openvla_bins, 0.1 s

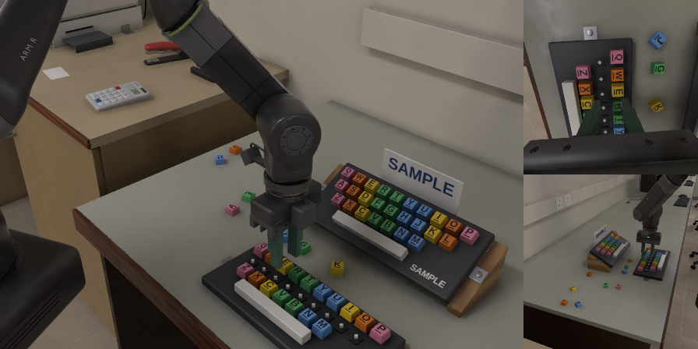R 37 127 900, 0 85 53, 71 -37 60, 30. Base. Camera 654, 0 -85 -53

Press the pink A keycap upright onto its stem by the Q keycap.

119 118 144 128 128 127 70 128 128 128
